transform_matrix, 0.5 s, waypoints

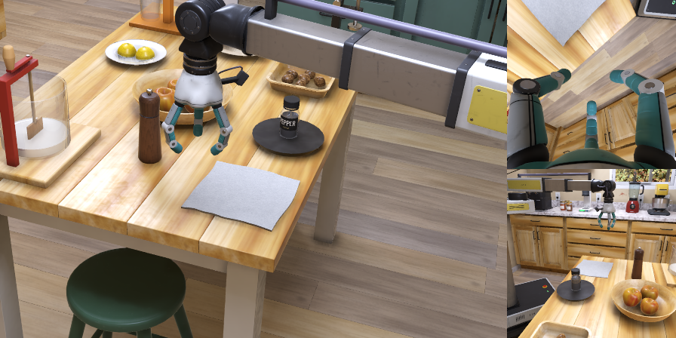R 471 -622 225, 1 0 -100, 44 90 0, 65, tips 0 -43 146, 34 20 146, -34 20 146. Camera 988 512 954, -42 -74 -53, -89 46 6
matrix: -0.899 0.437 0.008 0.471 0.437 0.899 0.000 -0.622 -0.007 0.003 -1.000 0.225; gripper: 0.065; thumb: 0.000 -0.043 0.146; index: 0.034 0.020 0.146; middle: -0.034 0.020 0.146

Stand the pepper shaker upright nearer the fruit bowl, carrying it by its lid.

matrix: -0.822 0.569 0.001 0.365 0.569 0.822 0.000 -0.696 -0.001 0.000 -1.000 0.225; gripper: 0.070; thumb: 0.000 -0.043 0.147; index: 0.037 0.021 0.146; middle: -0.037 0.021 0.146
